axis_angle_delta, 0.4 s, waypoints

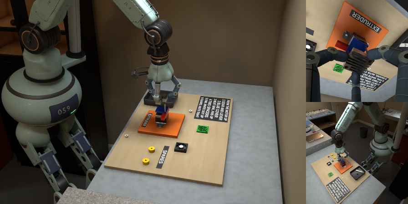R 459 137 128, -1 6 -100, -39 92 6, 40, tips 0 -25 133, 27 13 133, -26 13 133. Base. Camera 1110 -698 717, -56 67 -49, 78 63 -3

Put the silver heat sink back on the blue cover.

position: 0.0 0.1 -0.4; gripper: 2.5; thumb: 0.0 0.1 0.0; index: -1.9 -0.3 -0.9; middle: 1.9 -0.2 -0.9
base: 0.0 0.0 0.0
